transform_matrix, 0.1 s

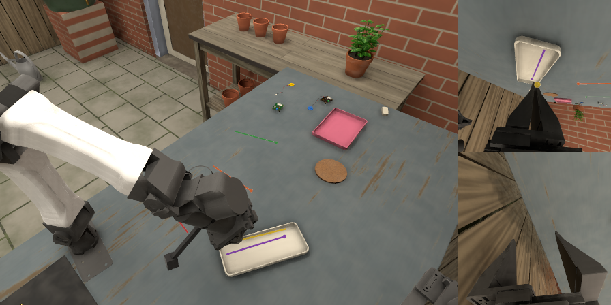R 398 -296 940, -1 1 -100, 1 100 1, 75. L 328 37 892, 59 -24 -77, 36 93 -1, 2. Camera 155 -178 1452, 42 55 -72, 78 -63 -3
right matrix: -1.000 0.013 -0.014 0.398 0.013 1.000 0.006 -0.296 0.014 0.006 -1.000 0.940; gripper: 0.075
left matrix: -0.723 0.362 0.588 0.328 0.272 0.932 -0.239 0.037 -0.635 -0.013 -0.773 0.892; gripper: 0.002

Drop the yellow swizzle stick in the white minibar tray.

left matrix: -0.687 0.375 0.622 0.334 0.271 0.927 -0.259 0.018 -0.674 -0.009 -0.739 0.879; gripper: 0.000
